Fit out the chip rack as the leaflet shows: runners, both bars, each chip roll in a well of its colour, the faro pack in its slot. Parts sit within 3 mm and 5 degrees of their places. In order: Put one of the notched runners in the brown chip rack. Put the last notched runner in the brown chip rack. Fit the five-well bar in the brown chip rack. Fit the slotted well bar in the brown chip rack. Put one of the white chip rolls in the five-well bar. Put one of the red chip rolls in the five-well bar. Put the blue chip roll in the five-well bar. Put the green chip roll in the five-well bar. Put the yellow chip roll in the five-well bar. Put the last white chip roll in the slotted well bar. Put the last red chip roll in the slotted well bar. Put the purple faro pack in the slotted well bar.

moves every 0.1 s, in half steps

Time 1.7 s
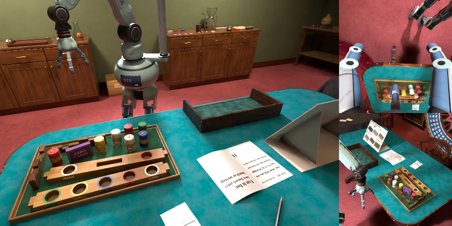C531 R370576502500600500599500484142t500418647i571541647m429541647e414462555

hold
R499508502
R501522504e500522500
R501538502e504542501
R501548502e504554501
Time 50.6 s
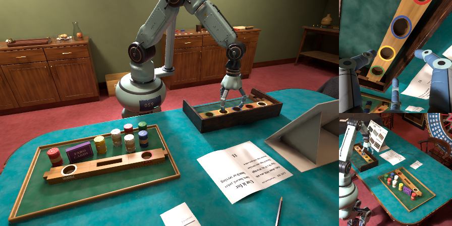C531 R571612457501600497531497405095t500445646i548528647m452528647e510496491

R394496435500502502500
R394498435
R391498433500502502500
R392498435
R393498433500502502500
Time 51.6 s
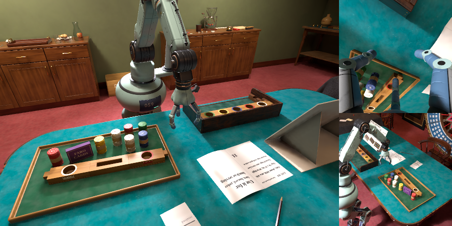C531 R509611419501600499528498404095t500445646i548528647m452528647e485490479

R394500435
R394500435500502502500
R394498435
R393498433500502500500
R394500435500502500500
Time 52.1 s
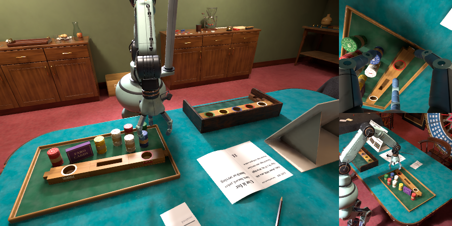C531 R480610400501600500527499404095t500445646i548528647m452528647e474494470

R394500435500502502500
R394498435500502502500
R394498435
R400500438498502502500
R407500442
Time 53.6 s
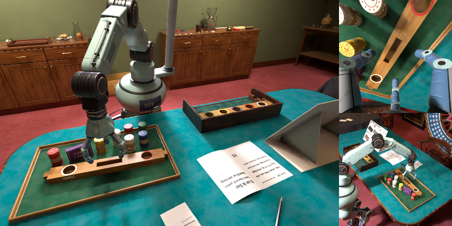C531 R443616377500600500525500403097t500443646i549528647m452528647e456512453

R500566500
R500564502
R500552502
R500538500
R500528500
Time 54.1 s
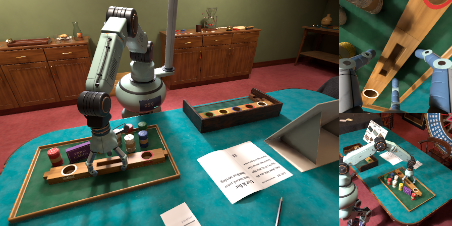C531 R443630377500600500525501403097t500443646i549528647m452528647e455519448

R500516500
hold
R500500500
hold
Rt500512500i492495500m509495499
Rt500519500i487492500m514492500
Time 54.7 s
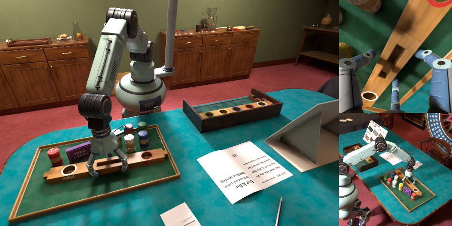C531 R443631377500600500524500403094t500445646i548528647m453527647e455520448

Ri487492500
Rt500510500i488493500m511494500
Rt500514499i489493499m511493499
Rt500519498i489491499m510492499
Rt500521496i490489498
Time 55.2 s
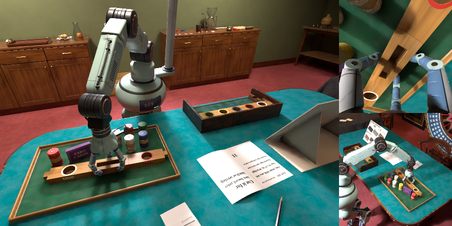C531 R443631377500600500524500403065t500458648i533523647m468523647e455520448

Rt500523495i491486498
Rt500524493i492482496
Ri491481496
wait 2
R500474500
R500446500
R505428503500498498500
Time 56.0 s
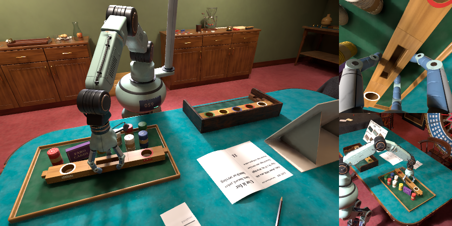C531 R443628377500600500524500403064t500459648i533523647m469524647e455517449

R510426509500492498500
R524432522500482500500
R543444537500472502500
R564458554500458500500
R578472568502446500500
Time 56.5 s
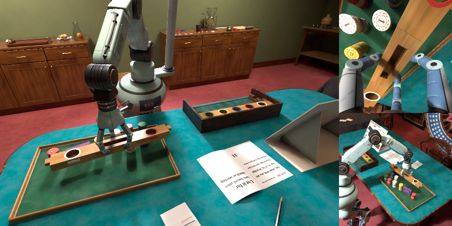C531 R452610385500600499545499411064t500459648i533522647m469525647e461503459

R585484573502442500500
R587492575502440500500
R585496575502440500500
R586496577502440500500
R588496579502440500500
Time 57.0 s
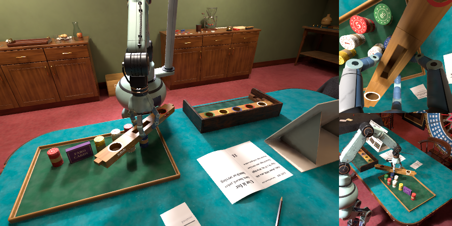C531 R475608406500600499586500449064t500459648i533522647m469525647e471491473

R588496577502440500500
R587496575502440498500
R587496575502440498500
R588496577502440500500
R586496577500440500500
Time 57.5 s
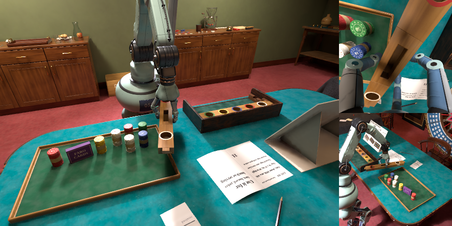C531 R497608425500600500600500498064t500459648i533522647m469525647e479484485

R588496577500440498500
R588496577502440498500
R588498577502440500500
R587498575502440500500
R588496577502440500500
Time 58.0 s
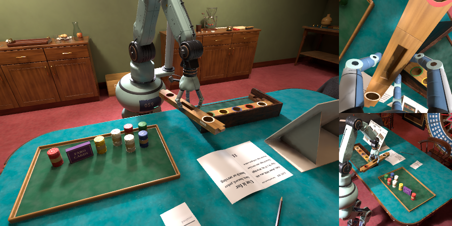C531 R523608448500600499582500558064t500459648i533522647m470525647e485482494

R588496577502440498500
R588496577502440498500
R587496575500442500500
R587496575500440500500
R588498577502440498500
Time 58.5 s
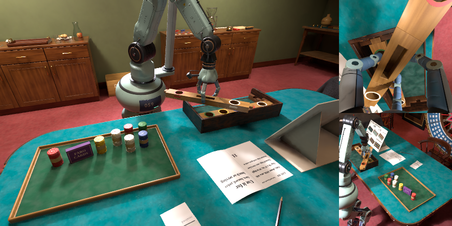C531 R546607469500600499538501593064t500459648i533522647m470525647e493482500

R590498576502440498500
R587498575502442500500
R583500573502444500500
R578502566502448498500
R563504552500458498500
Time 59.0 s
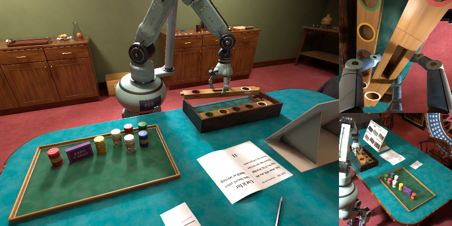C531 R569607490500600500484500599063t500459648i533522647m470525647e506487505

R547506539500468498500
R526512522502482500500
R512516508502492500500
R504508501
hold
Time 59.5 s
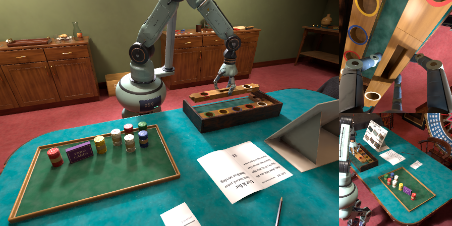C531 R576610496500600500468500595063t500459648i533522647m470525647e512490506

R498498500
hold
hold
hold
R500514502496506501500
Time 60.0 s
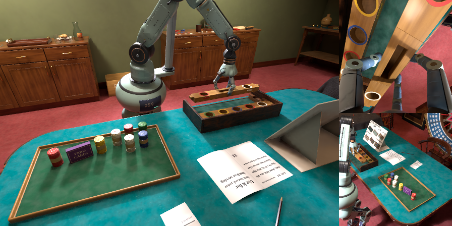C531 R576610496501600500469500595063t500459647i533522647m470525647e512490506

R503528504494510501500
R503528504494506503500
R502520502497502505500
R500516502497500507500
R500514500497500507500
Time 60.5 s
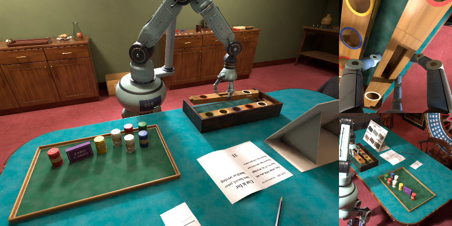C531 R576617496496600496472503596063t500459647i533522647m470525647e517494506

R500516500497500507500
R502516502499500504500
R505510503498500502500
R507502505500500500500
R507504503504500497500
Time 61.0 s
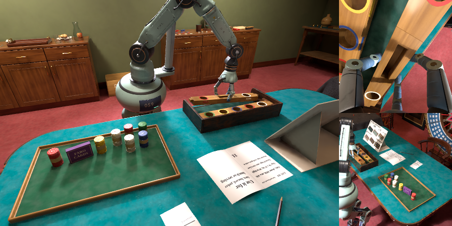C531 R577621497493600495473503596063t500459648i533522647m470525647e520497506

R504508499507500495500
R504510497509500494500
R504512499509500494500
R502512500507500495500
R502510500509500494500
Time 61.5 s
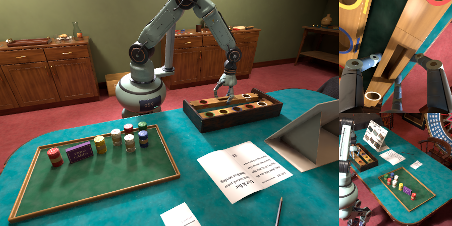C531 R577624497497600503473496596063t500459648i533522648m471525647e521498504

R500510500514498498500
R500508498518498501500
hold
R500498500504500501500
hold
